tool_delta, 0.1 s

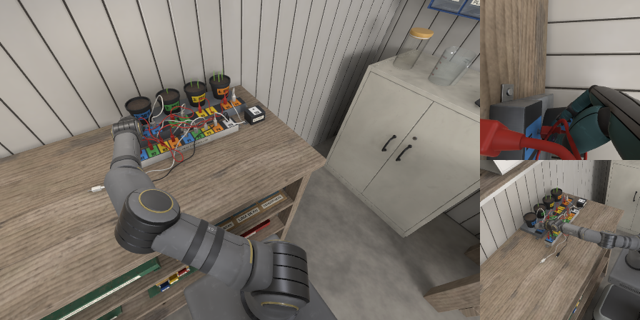R -366 506 606, 19 72 67, -86 -21 47, 0, tips 8 30 104, 13 48 106, 5 38 53. Base. Head -30 49. Camera 570, 0 75 66, 100 0 0

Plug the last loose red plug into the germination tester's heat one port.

R503499505501501499500t507517494i504480492 B500500500
